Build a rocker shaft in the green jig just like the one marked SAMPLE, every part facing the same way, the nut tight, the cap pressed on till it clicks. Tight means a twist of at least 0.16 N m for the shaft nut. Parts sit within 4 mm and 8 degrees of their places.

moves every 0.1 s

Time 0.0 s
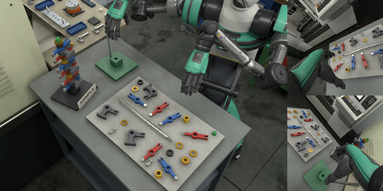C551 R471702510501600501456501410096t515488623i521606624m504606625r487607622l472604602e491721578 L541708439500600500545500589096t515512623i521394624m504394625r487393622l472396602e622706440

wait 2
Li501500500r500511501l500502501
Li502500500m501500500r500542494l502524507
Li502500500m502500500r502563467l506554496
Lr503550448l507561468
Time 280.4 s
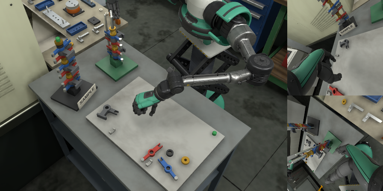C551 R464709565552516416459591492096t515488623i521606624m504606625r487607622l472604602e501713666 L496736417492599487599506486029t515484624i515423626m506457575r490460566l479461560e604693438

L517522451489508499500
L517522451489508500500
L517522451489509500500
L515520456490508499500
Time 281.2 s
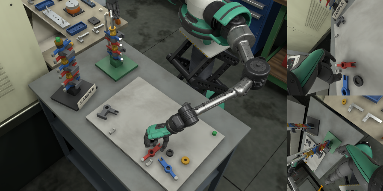C551 R464709565552516416459591492096t515488623i521606624m504606625r487607622l472604602e501713666 L506748388489594468595500469029t515484624i515423626m506457575r490460566l479461560e603698437

hold
hold
hold
hold
hold
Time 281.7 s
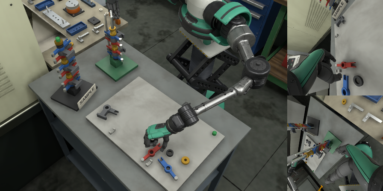C551 R464709565552516416459591492096t515488623i521606624m504606625r487607622l472604602e501713666 L505748388489594468595500469029t515484624i515423626m506457575r490460566l479461560e603697437

L496508502500501500500
L493517503500502500500
L493521503500502500500
L496520501
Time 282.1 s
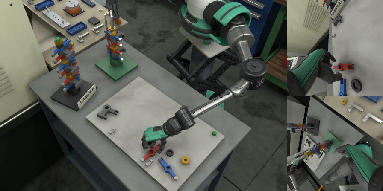C551 R464709565552516416459591492096t515488623i521606624m504606625r487607622l472604602e501713666 L503755388489594468594500467029t515484624i515423626m506457575r490460566l479461560e601699437

L499518501500501500500
L500515501
L500508501
L500503500
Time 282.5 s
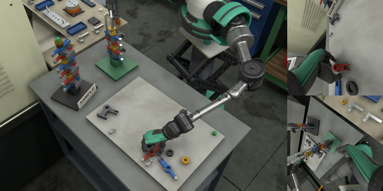C551 R464709565552516416459591492096t515488623i521606624m504606625r487607622l472604602e501713666 L503760389489594468594500466029t515484624i515423626m506457575r490460566l479461560e600701437

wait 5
Li501500499
hold
hold
L499500500
hold
hold
Li499500501
Lt500497500i499502501
Lt500495500i500504501
Lt500495500i500505500
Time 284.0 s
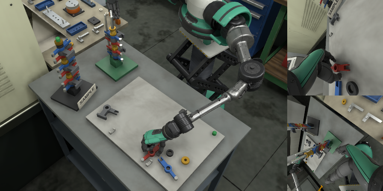C551 R464709565552516416459591492096t515488623i521606624m504606625r487607622l472604602e501713666 L503760389488594468594500466026t515482624i515424626m506457575r490460566l479461560e600701437

Lt500495500i500506500
Lt500496500i500507500
Lt500496500i500507500
Lt500496500i501508500
